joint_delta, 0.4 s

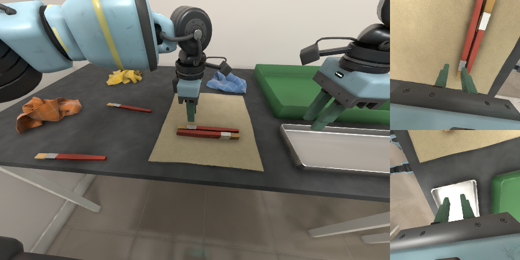R joints 156 49 -98 103 -69 99 -35, 512 -251 106, 0 0 -100, 100 0 0, 26. L joints 149 16 -100 82 -70 89 -27, 568 49 56, 0 -1 -100, -100 3 -1, 29. Torso joints 213. Base. Head 6 46. Camera 253 8 311, 69 7 -72, 10 -100 0

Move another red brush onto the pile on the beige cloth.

L496586489484484517371501 B500500500
